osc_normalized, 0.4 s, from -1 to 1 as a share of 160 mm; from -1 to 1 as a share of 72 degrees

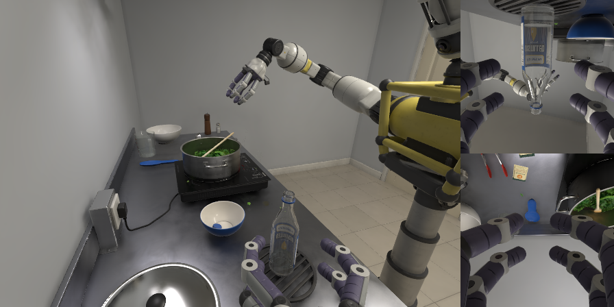R 779 -509 363, 62 20 -76, -31 95 0, 39, tips 30 -32 235, 29 32 234, -29 32 235, -29 -32 234. L 677 403 153, -6 -99 -16, 100 -7 0, 111, tips 30 68 234, 29 -68 234, -29 -69 234, -29 68 234. Camera 803 741 526, 0 -93 -37, -100 0 -1

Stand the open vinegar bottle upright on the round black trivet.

[0.000, 0.000, 0.000, 0.000, 0.000, 0.000, 0.61, 0.000, 0.000, 0.000, 0.000, 0.000, 0.000, 0.000, 0.000, 0.000, 0.000, 0.000, 0.000, 0.011, 0.155, 0.052, 0.000, 0.000, 0.000, -0.11, 0.000, 0.000, 0.000, 0.000, 0.000, 0.000, 0.000, 0.000, 0.000, 0.000, 0.000, 0.000]
